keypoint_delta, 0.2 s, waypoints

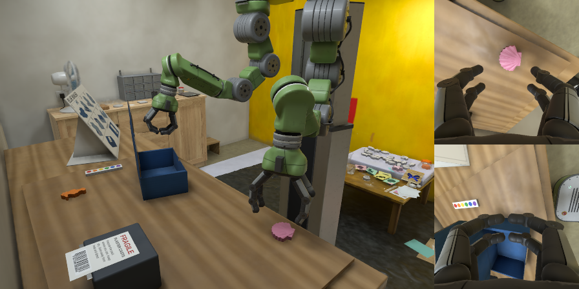R -225 311 994, -29 95 -10, 90 30 31, 4, tips 18 -10 130, 18 10 131, -18 10 131, -18 -11 131. L 135 359 547, -7 99 -12, 87 0 -49, 82, tips 18 49 147, 18 -49 146, -18 -49 147, -18 49 147. Base. Camera 442, -1 34 94, 100 2 0

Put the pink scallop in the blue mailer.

R499500500497499499505502502t500500500i500500500m500500500r500500500 L504501497507499499498501501t500499500i500500500r500500500 B500500500
